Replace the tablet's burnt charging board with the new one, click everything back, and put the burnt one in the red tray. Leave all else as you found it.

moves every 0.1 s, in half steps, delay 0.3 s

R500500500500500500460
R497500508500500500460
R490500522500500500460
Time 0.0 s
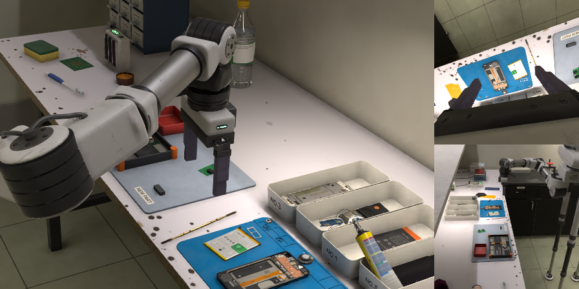C528 R500652511501600500459500591110e455608434

R479500548
R468498572500498500500
R459498592500496500460
R453500603500496500468
R452500606500496500500
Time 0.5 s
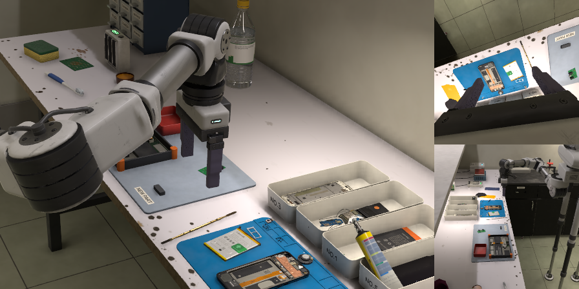C528 R497652518501600500459500591092e457607437

R452500606500496500500e547474578
R452502606500496500500e543472584
R452504606500496500500
R453506607503496501500
R452508606503496501500
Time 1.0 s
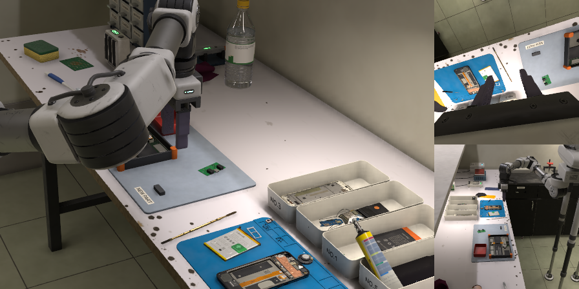C528 R485652544501600500456501590052e469602453

R451512604500496500500e543524606
R452514606500496500500
R452522606500496500500
R453524603500496500500
R454530600
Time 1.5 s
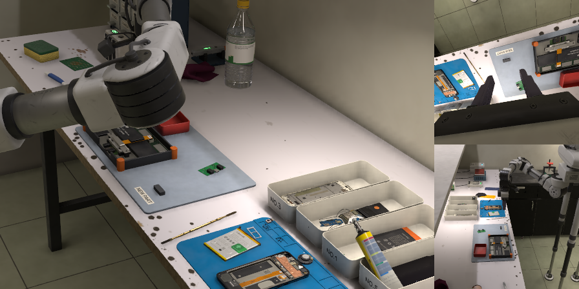C528 R472654571500600500453500588052e480600479

R455540598502498499500
R457554592502498499500
R460566585
R468578568
R477586549
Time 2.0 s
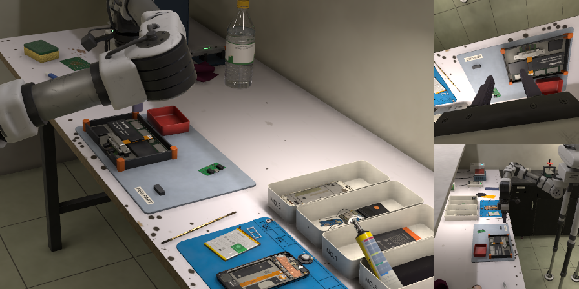C528 R460662597500600499450501587052e483603508

R487578530
R495558513
R499532503
R500512500
hold
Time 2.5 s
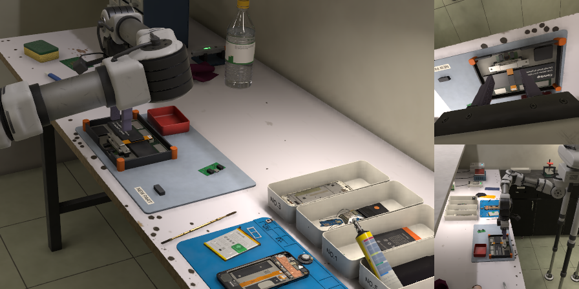C528 R454680611500600500450500587052e482613527

hold
R500502500
R496510500
R494522501
R494528501
R496530502
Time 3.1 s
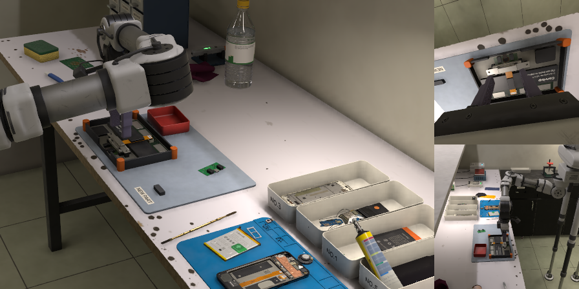C528 R454684612500600500450500587052e482615527

R498522501
R500514500500502500500
R500506500
hold
hold
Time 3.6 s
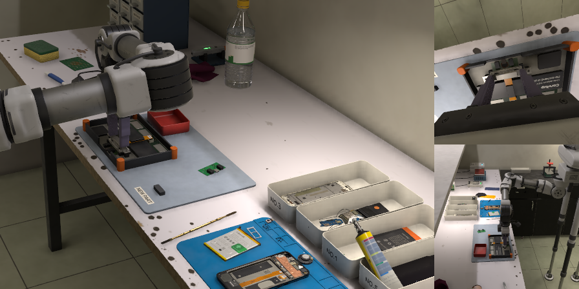C528 R452691612500600500450500587052e482618528

R500500500500500500460
R500500500500500500460
R500500500500500500460
R500500500500500500460
R500500500500500500490
R500500500500500500490
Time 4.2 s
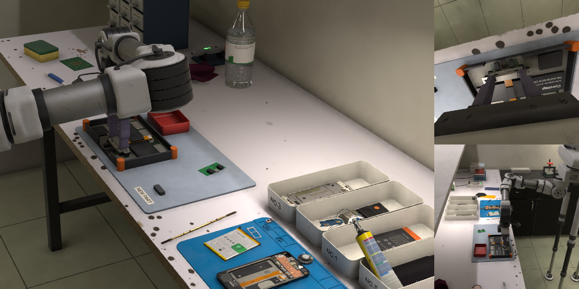C528 R452691612500600500451500587050e483618528

R500496500500500500490
R500490500
R500482500
R500480500
R500486500
R500492500
hold
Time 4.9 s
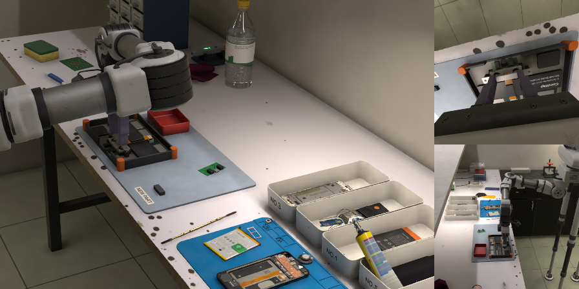C528 R452689612500600500451500587043e482617528

hold
hold
R513500501
R529500503
R554502505
R576502509
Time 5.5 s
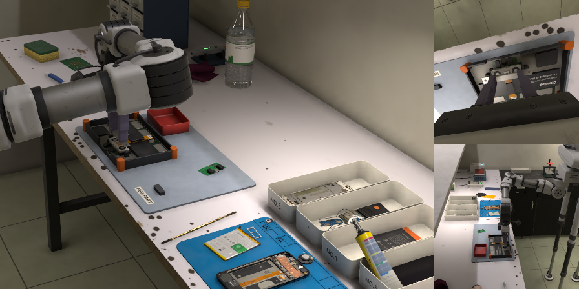C528 R452688612500600500451500587043e482616528

R593500510
R601502511498498501500
R603506512
R594512512
R564528507
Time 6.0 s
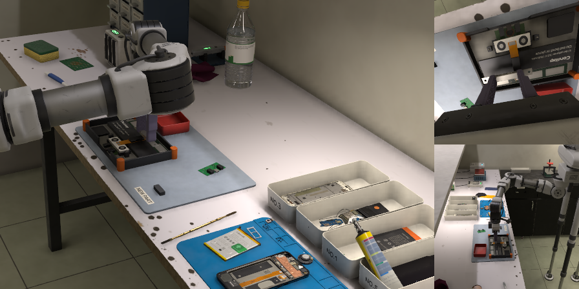C528 R470688614499600500451500587043e483618526

R532542504
R512538502
R503522501500500500510
R498508501500500500508
hold
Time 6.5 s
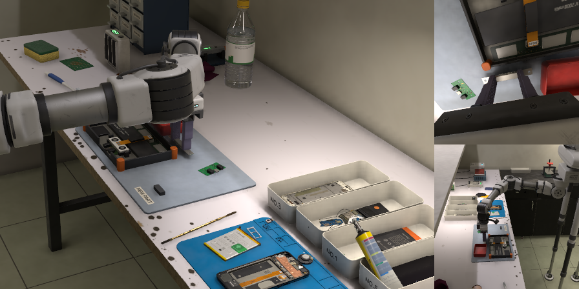C528 R488694616499600499450500587043e483623528

hold
hold
hold
R500502500
hold
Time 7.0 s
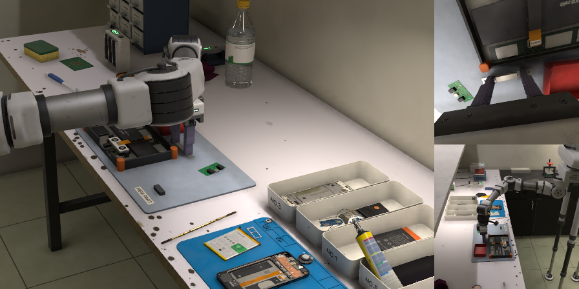C528 R488696616499600499450500587053e483624528

hold
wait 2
R500492500
R496480500
R479464502
R458458503500500500474
